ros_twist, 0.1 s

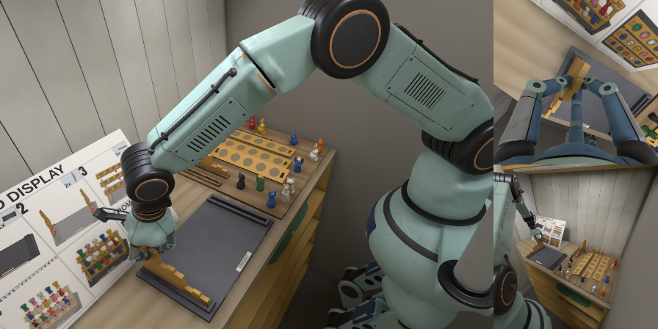R 490 420 110, 23 2 -97, 3 -100 -1, 3, tips 0 -14 146, 5 5 145, -5 5 144. Base. Camera 118 630 643, 40 -67 -62, -86 -51 0

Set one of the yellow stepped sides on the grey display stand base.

twist: {linear: {x: 0.000, y: 0.000, z: 0.000}, angular: {x: 0.00, y: 0.00, z: 0.00}}
gripper: {position: 0.000}
thumb: {thumb_x: 0.000, thumb_y: -0.100, thumb_z: 0.040}
index: {index_x: 0.120, index_y: 0.070, index_z: 0.070}
middle: {middle_x: -0.110, middle_y: 0.070, middle_z: 0.060}
cmd_vel: {linear: {x: 0.000, y: 0.000}, angular: {z: 0.00}}
